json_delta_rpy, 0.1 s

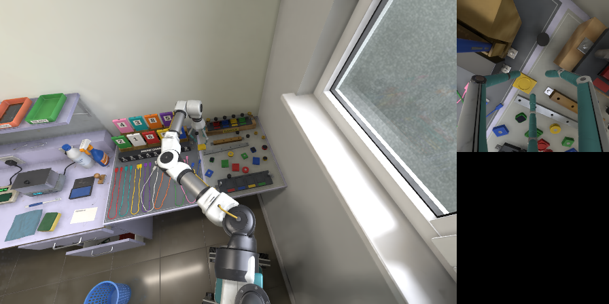R 342 -790 48, 0 -1 -100, -94 -34 0, 64, tips 0 -38 200, 33 19 200, -33 19 200. Base. Head -84 56. Camera 83 -82 997, 6 -55 -83, -99 -11 0

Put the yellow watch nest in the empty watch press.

{"arm": {"position": {"x": -0.3, "y": 1.3, "z": -0.7}, "rotation": {"roll": 0.0, "pitch": 0.0, "yaw": 10.8}}}
